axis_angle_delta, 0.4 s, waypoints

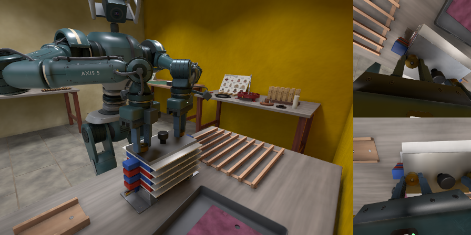R 473 -231 174, -2 0 -100, -10 99 0, 32. L 489 -77 172, 0 -1 -100, 23 -97 1, 33. Base. Camera 828 -519 406, -59 74 -31, 78 63 2

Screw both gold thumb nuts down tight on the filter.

right position: 0.1 -0.1 0.0; rotation: -0.02 -0.01 -1.00 51.4; gripper: 2.3
left position: 0.0 0.0 0.0; rotation: 0.00 -0.01 -1.00 51.7; gripper: 2.3
